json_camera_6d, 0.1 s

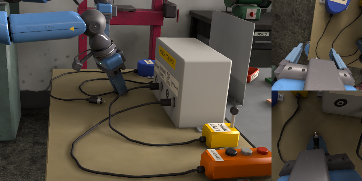R -47 -5 1153, 32 80 51, 50 31 -81, 18. L -117 -184 1338, -5 94 33, 20 33 -92, 94. Base. Camera 1250, 5 -94 -33
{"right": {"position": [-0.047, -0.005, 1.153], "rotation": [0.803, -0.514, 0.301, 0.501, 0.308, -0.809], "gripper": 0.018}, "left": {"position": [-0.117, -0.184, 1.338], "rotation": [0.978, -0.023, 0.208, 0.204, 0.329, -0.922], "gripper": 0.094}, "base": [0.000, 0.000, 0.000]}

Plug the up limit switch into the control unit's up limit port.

{"right": {"position": [-0.046, -0.009, 1.151], "rotation": [0.803, -0.514, 0.301, 0.501, 0.309, -0.809], "gripper": 0.000}, "left": {"position": [-0.117, -0.184, 1.338], "rotation": [0.978, -0.024, 0.208, 0.204, 0.329, -0.922], "gripper": 0.094}, "base": [0.000, 0.000, 0.000]}
